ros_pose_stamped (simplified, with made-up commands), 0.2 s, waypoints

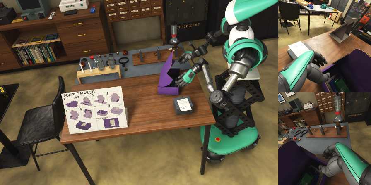R 423 -116 952, 70 28 -66, 22 -96 -18, 30, tips 15 24 124, 21 69 125, 4 70 125, -12 70 122, -28 72 109. L 433 116 952, 67 -37 -65, -31 -93 21, 31, tips 14 -24 124, 21 -69 125, 4 -70 125, -13 -70 122, -27 -72 109. Base. Camera 373 1442 2069, 20 -71 -67, -98 -16 -12
right_pose: {position: {x: 0.4234, y: -0.1158, z: 0.9519}, orientation: {x: -0.909, y: -0.064, z: -0.392, w: 0.128}}
right_gripper: {position: 0.0301}
right_thumb: {thumb_x: 0.0155, thumb_y: 0.0243, thumb_z: 0.1243}
right_index: {index_x: 0.0212, index_y: 0.0690, index_z: 0.1251}
right_middle: {middle_x: 0.0043, middle_y: 0.0699, middle_z: 0.1248}
right_ring: {ring_x: -0.0125, ring_y: 0.0695, ring_z: 0.1217}
right_little: {little_x: -0.0275, little_y: 0.0717, little_z: 0.1093}
left_pose: {position: {x: 0.4326, y: 0.1160, z: 0.9521}, orientation: {x: 0.902, y: -0.104, z: 0.387, w: 0.160}}
left_gripper: {position: 0.0307}
left_thumb: {thumb_x: 0.0145, thumb_y: -0.0237, thumb_z: 0.1243}
left_index: {index_x: 0.0213, index_y: -0.0693, index_z: 0.1255}
left_middle: {middle_x: 0.0038, middle_y: -0.0696, middle_z: 0.1251}
left_ring: {ring_x: -0.0126, ring_y: -0.0698, ring_z: 0.1217}
left_little: {little_x: -0.0272, little_y: -0.0719, little_z: 0.1093}
base: {forward: 0.0000, left: 0.0000, turn_left: 0.000}

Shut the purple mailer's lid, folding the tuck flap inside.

right_pose: {position: {x: 0.4171, y: -0.1271, z: 0.9653}, orientation: {x: -0.939, y: -0.128, z: -0.297, w: 0.120}}
right_gripper: {position: 0.0303}
right_thumb: {thumb_x: 0.0155, thumb_y: 0.0244, thumb_z: 0.1243}
right_index: {index_x: 0.0212, index_y: 0.0697, index_z: 0.1250}
right_middle: {middle_x: 0.0043, middle_y: 0.0698, middle_z: 0.1248}
right_ring: {ring_x: -0.0124, ring_y: 0.0691, ring_z: 0.1217}
right_little: {little_x: -0.0275, little_y: 0.0718, little_z: 0.1093}
left_pose: {position: {x: 0.4276, y: 0.1271, z: 0.9655}, orientation: {x: 0.930, y: -0.171, z: 0.289, w: 0.150}}
left_gripper: {position: 0.0309}
left_thumb: {thumb_x: 0.0145, thumb_y: -0.0236, thumb_z: 0.1243}
left_index: {index_x: 0.0213, index_y: -0.0692, index_z: 0.1255}
left_middle: {middle_x: 0.0038, middle_y: -0.0702, middle_z: 0.1252}
left_ring: {ring_x: -0.0126, ring_y: -0.0699, ring_z: 0.1217}
left_little: {little_x: -0.0272, little_y: -0.0714, little_z: 0.1093}
